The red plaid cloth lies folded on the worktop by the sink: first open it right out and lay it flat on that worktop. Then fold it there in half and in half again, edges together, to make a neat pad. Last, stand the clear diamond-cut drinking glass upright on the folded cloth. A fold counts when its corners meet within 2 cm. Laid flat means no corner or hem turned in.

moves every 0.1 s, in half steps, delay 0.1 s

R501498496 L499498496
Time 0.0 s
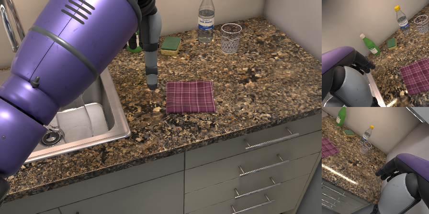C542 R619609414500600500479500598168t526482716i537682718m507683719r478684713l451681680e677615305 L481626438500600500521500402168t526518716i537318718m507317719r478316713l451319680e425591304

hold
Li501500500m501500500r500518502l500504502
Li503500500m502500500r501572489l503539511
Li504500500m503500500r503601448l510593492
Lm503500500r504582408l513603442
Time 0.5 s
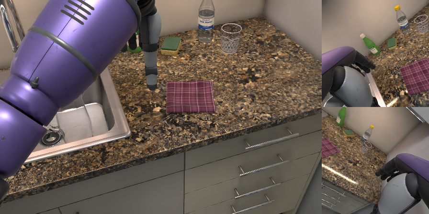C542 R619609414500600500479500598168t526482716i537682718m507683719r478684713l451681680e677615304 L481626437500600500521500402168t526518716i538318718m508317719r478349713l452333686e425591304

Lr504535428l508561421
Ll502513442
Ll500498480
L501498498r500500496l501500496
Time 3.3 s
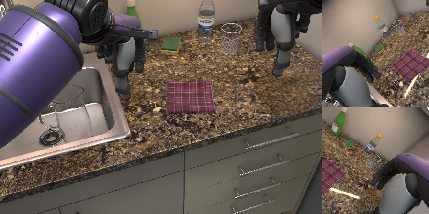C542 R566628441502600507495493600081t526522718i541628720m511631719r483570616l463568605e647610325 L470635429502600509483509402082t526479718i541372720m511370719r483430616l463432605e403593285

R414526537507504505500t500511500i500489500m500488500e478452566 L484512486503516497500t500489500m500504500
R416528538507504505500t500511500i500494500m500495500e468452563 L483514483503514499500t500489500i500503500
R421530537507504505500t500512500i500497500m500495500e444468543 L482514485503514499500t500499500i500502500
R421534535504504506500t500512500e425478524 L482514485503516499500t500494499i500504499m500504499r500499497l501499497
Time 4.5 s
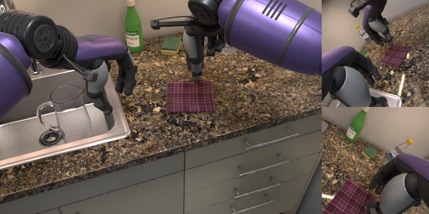C542 R517657466502600499504501600037t526549717i541613719m511612719r483570615l463568604e609587348 L460646422505599509450510414054t527458717i541378719m511378719r483430615l462432604e388588275

R481518512502500507500i500501500r500500501l500500501e464456523
Re484482509
R505494493 L504496495
R504498495505500504500
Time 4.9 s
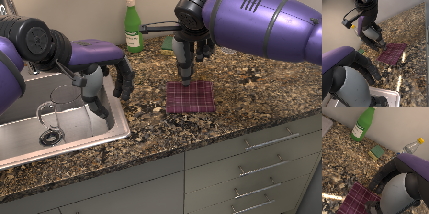C542 R512663469501600496504504600036t526551718i541613719m511613719r483570616l463568604e604579354 L457648421505600508446509416054t527458717i541378719m511378719r483430615l462432604e386587275

hold
hold
hold
hold
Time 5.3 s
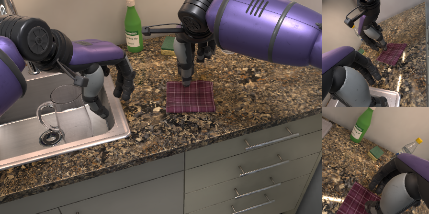C542 R512664469500600498504502600036t526551718i541613719m511613719r483570616l463568604e606581353 L458648421505600508447509416054t527458717i541378719m511378719r483430615l462432604e386587275

R502492494 L502494494
R502492494 L502496494
L502496494
R501496496
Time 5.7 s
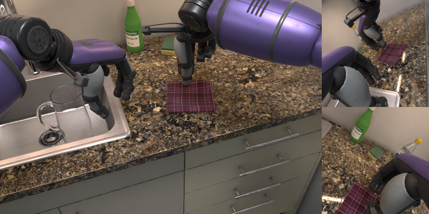C542 R512663469500600499504501600036t526551718i541613719m511613719r483570616l463568604e607581353 L458648420505600508447509416054t527458717i541378719m511378719r483430615l462432604e386587275

hold
hold
hold
hold
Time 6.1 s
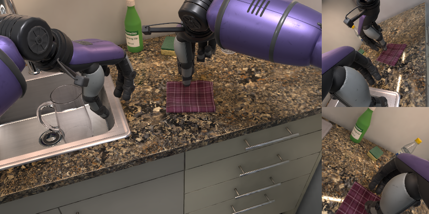C542 R512663469500600498504502600036t526551718i541613719m511613719r483570616l463568604e607581353 L458648420505600508447509416054t527458717i541378719m511378719r483430615l462432604e386587275

Re469480510 Le511502528
Re470486512 Le511506529
Re472492513 Le511512529
R501496498e472494513 Le511514528
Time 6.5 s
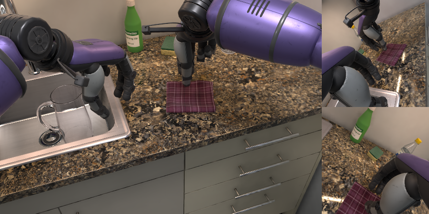C542 R512663469500600498504502600036t526551718i541613719m511613719r483570616l463568604e607582354 L458648420505600508447509416054t527458717i541378719m511378719r483430615l462432604e386587275

Re472498513 Le511516529
Re472500513 Le510520531
Re474504514 L499496497e510522531
Re474506514 L501496498e510524531
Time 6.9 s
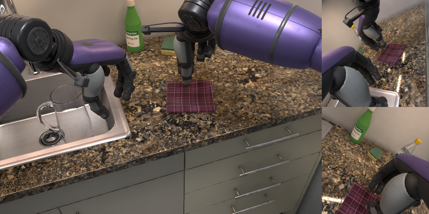C542 R512662469500600499504501600036t526551718i541613719m511613719r483570616l463568604e608586355 L458648420505600508447509416054t527458717i541378719m511378719r483430615l462432604e384591276

Re474508514 Le509526533
Re475508516 Le509526533
R501496498e475508516 Le509526533
Re473508516 Le509526533
